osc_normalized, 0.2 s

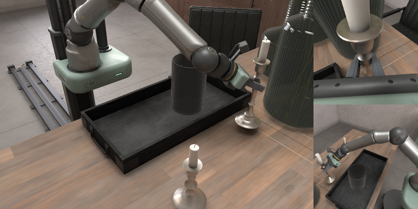R 739 311 183, 38 78 -50, 90 -44 0, 23. Camera 1159 -415 648, -66 49 -57, 60 80 -1

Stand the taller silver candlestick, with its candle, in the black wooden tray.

[-0.031, -0.123, 0.199, -0.003, -0.002, -0.039, 0.99]
